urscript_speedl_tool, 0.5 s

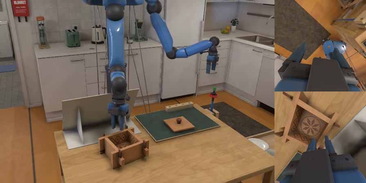R -96 677 1128, -5 99 -13, -95 0 30, 32. L 571 621 1879, 0 100 0, -60 0 -80, 94. Base. Camera 809, 0 39 92, 100 -1 0

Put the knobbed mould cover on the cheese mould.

speedl(in_tool([-0.098, -0.080, 0.002, 0.00, 0.00, 0.00]), a=5) # right
rq_move(169) # right
speedl(in_tool([0.000, 0.000, 0.000, 0.00, 0.00, 0.00]), a=5) # left
rq_move(0) # left
set_base([0.000, -0.001, 0.001])
